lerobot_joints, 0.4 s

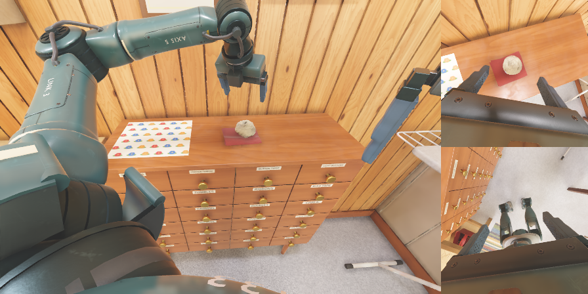R joints 129 22 -86 103 -50 98 -95, 318 -33 252, 0 0 -100, 0 -100 0, 110. L joints 124 63 -106 107 -97 84 -121, 511 331 177, 49 13 -86, 26 -97 0, 99. Torso joints 405. Camera 94 57 378, 58 51 -63, 66 -75 0
{"right_j1.pos": 129.3, "right_j2.pos": 21.7, "right_j3.pos": -86.3, "right_j4.pos": 102.5, "right_j5.pos": -50.0, "right_j6.pos": 98.5, "right_j7.pos": -94.9, "right_grip.pos": 100, "left_j1.pos": 124.2, "left_j2.pos": 62.7, "left_j3.pos": -105.7, "left_j4.pos": 107.5, "left_j5.pos": -96.9, "left_j6.pos": 83.8, "left_j7.pos": -121.5, "left_grip.pos": 90, "t1.pos": 405.5}

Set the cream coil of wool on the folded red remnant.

{"done": true}
